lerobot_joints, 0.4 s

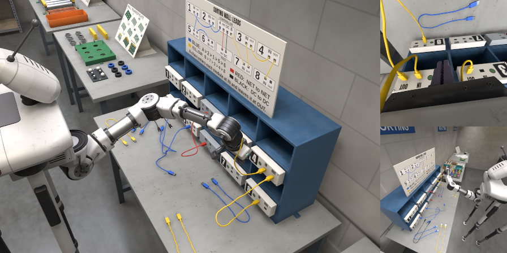R joints -12 108 84 82 -84 -95 -79, 806 -280 278, 39 7 -92, -16 99 0, 4. Torso joints 606. Base. Camera 176 -976 1173, 39 68 -62, 87 -50 0
{"j1.pos": -11.6, "j2.pos": 108.0, "j3.pos": 83.9, "j4.pos": 82.1, "j5.pos": -84.0, "j6.pos": -94.5, "j7.pos": -79.0, "grip.pos": 3, "t1.pos": 605.7, "forward.pos": 0.0, "left.pos": 0.0, "turn_left.pos": 0.0}

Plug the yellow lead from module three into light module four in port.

{"j1.pos": -13.7, "j2.pos": 107.7, "j3.pos": 84.5, "j4.pos": 89.1, "j5.pos": -87.4, "j6.pos": -100.6, "j7.pos": -97.2, "grip.pos": 6, "t1.pos": 607.3, "forward.pos": 0.0, "left.pos": 0.0, "turn_left.pos": 0.0}
